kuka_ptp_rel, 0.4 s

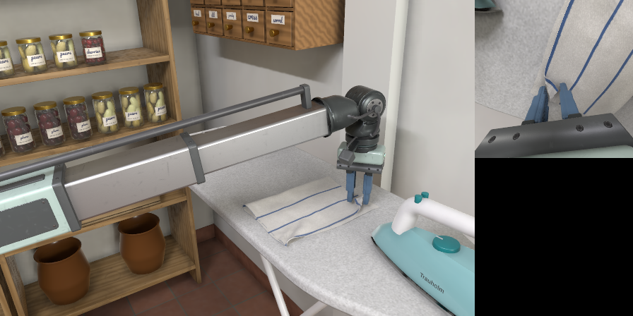R joints 11 97 207 246 0 -97 -46, 980 -176 901, 0 0 -100, -58 81 0, 24. Camera 351 -771 1371, 44 81 -40, 87 -50 -6

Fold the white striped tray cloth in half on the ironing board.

PTP_REL {A1 1.04, A2 -0.37, A3 9.5, A4 9.2, A5 0.00, A6 0.37, A7 -1.04}
